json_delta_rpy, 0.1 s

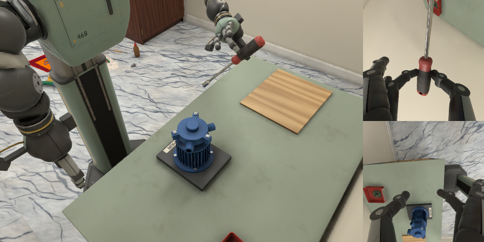R 460 -342 278, 1 0 -100, -100 0 -1, 58, tips 0 -39 145, 23 100 131, 0 37 146, -23 99 132. L 535 203 325, 80 -59 -9, 40 64 -66, 22, tips 0 23 144, 23 -78 145, 0 -16 146, -23 -78 145. Base. Camera 869 -401 761, -48 49 -73, 75 66 -5

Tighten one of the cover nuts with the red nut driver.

{"right": {"position": {"x": 3.8, "y": 12.0, "z": 5.1}, "rotation": {"roll": 0.0, "pitch": 0.0, "yaw": 3.8}}, "left": {"position": {"x": -8.3, "y": -21.9, "z": 5.5}, "rotation": {"roll": 1.0, "pitch": -4.5, "yaw": -4.4}, "grip": 0.06}}
